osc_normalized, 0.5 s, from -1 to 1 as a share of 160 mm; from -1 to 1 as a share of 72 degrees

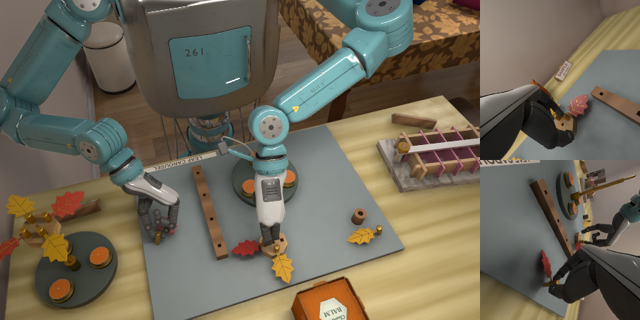R 501 -212 46, 51 -25 -83, 26 96 -13, 1, tips 15 34 124, 17 56 126, 7 44 68. L 563 -3 61, 1 -1 -100, -99 15 -2, 19, tips 15 -23 124, 15 -71 124, 6 -43 74. Base. Camera 874 -144 715, -60 17 -78, 29 96 -1

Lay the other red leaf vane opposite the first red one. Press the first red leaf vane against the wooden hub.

[0.020, 0.010, 0.107, 0.004, 0.005, -0.021, 1.00, 0.000, 0.000, 0.000, 0.000, 0.000, 0.000, 0.000, 0.000, -0.019, 0.000, 0.004, 0.046, 0.000, 0.000, 0.000, 0.60, 0.000, 0.000, 0.000, -0.004, 0.007, 0.001, 0.000, 0.000, 0.000, 0.000, 0.000, 0.000]
